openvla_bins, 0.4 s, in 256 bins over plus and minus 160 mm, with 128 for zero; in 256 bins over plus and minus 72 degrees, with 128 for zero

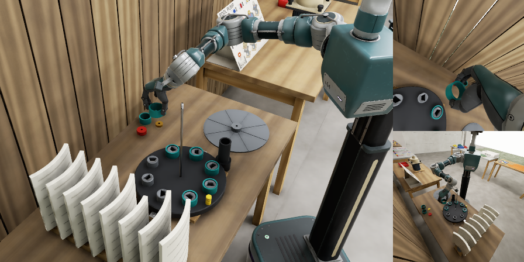R -139 -78 1388, -5 76 64, -81 -40 42, 44, tips 15 15 124, 24 74 125, 7 75 125, -10 42 56, -22 42 51. Base. Camera 1801, 4 -76 -64

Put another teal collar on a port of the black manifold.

132 163 62 129 120 120 77 128 128 128 128 128 128 128 128 128 128 128 128 128 128 128 128 128 128
